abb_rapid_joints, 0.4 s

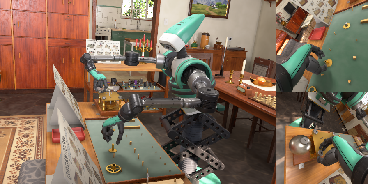R joints 108 12 -92 38 124 -110 -119, 589 -93 116, 0 1 -100, -88 47 0, 30, tips 15 24 125, 24 69 125, 6 69 125, -10 40 66, -22 39 60. L joints 33 83 -16 81 110 -64 -49, 528 505 63, 0 0 -100, -81 58 0, 30, tips 15 -24 124, 24 -69 125, 6 -69 125, -10 -40 66, -22 -39 60. Torso joints 134. Base. Camera 603 1579 595, -15 -95 -27, -99 13 8
T_ROB_R: MoveAbsJ [108.0,11.9,-91.6,38.4,124.5,-110.4,-119.4], vmax, fine, tool0;
T_ROB_R: g_MoveTo 29.9;
T_ROB_R: Set_thumb [14.5,24.0,124.7];
T_ROB_R: Set_index [24.1,68.7,125.0];
T_ROB_R: Set_middle [6.5,69.2,125.2];
T_ROB_R: Set_ring [-9.7,40.5,66.2];
T_ROB_R: Set_little [-21.5,38.9,59.9];
T_ROB_L: MoveAbsJ [33.1,82.6,-15.9,81.2,109.7,-63.7,-48.5], vmax, fine, tool0;
T_ROB_L: g_MoveTo 29.7;
T_ROB_L: Set_thumb [14.6,-24.4,124.2];
T_ROB_L: Set_index [23.7,-69.1,125.3];
T_ROB_L: Set_middle [6.2,-69.0,124.9];
T_ROB_L: Set_ring [-9.6,-40.3,66.1];
T_ROB_L: Set_little [-21.7,-39.3,59.5];
Set_torso [133.5];
Set_base [0.0,0.0,0.0];

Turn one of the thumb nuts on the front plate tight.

T_ROB_R: MoveAbsJ [114.2,0.8,-118.9,26.2,141.6,-115.4,-141.1], vmax, fine, tool0;
T_ROB_R: g_MoveTo 29.8;
T_ROB_R: Set_thumb [14.6,24.0,124.7];
T_ROB_R: Set_index [24.1,68.5,125.0];
T_ROB_R: Set_middle [6.4,68.4,125.2];
T_ROB_R: Set_ring [-9.7,40.5,65.6];
T_ROB_R: Set_little [-20.6,39.0,59.9];
T_ROB_L: MoveAbsJ [33.1,82.5,-15.9,81.1,109.7,-63.8,-48.6], vmax, fine, tool0;
T_ROB_L: g_MoveTo 29.9;
T_ROB_L: Set_thumb [14.9,-24.7,124.3];
T_ROB_L: Set_index [23.2,-69.1,125.5];
T_ROB_L: Set_middle [6.2,-68.2,124.7];
T_ROB_L: Set_ring [-9.6,-40.3,65.8];
T_ROB_L: Set_little [-21.6,-39.3,59.6];
Set_base [-0.1,0.1,0.0];
